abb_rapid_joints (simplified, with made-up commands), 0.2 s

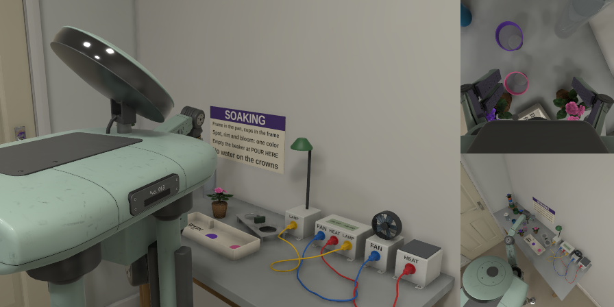R joints -50 109 83 54 89 94 140, 871 278 145, 23 16 -96, 58 -81 0, 120. Torso joints 612. Base. Camera -497 -547 603, 88 42 -23, 44 -90 0
MoveAbsJ [-50.5,108.9,83.2,53.6,89.2,93.6,140.2], v10, fine, tool0;
g_MoveTo 119.9;
Set_torso [612.1];
Set_base [0.0,0.0,0.0];

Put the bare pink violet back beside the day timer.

MoveAbsJ [-48.7,108.7,81.7,52.6,85.9,96.9,147.6], v200, fine, tool0;
Set_base [0.1,-0.1,0.0];
